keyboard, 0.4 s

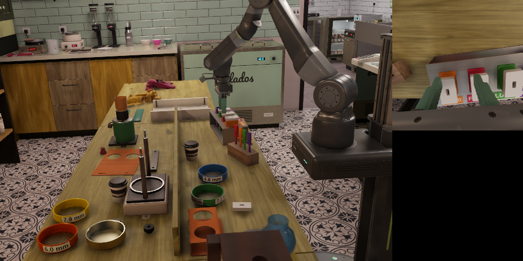R 99 505 1675, 0 100 1, -14 -1 99, 52. Base. Camera 657, -1 34 94, 100 4 0

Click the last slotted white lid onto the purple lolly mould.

> a13 f3 s94 e2
